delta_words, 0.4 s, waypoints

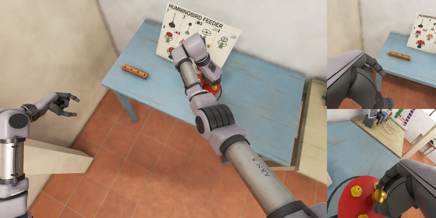R 222 673 415, 0 100 1, 90 0 -44, 25, tips 13 25 124, 22 65 125, 5 65 125, -12 43 56, -28 40 52. L -379 628 252, 62 78 0, 15 -11 -98, 31, tips 15 -15 125, 23 -79 126, 5 -43 74, -11 -40 66, -27 -38 59. Base. Camera 855, 0 93 36, 100 0 0

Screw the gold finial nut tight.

R right 0 cw 4 tipleft 1 close 15t506515496i499492498m500491496r500500500l500501499 L right 0 open 1t500500500i500501500m500500500r500500500l500500500 B500500500
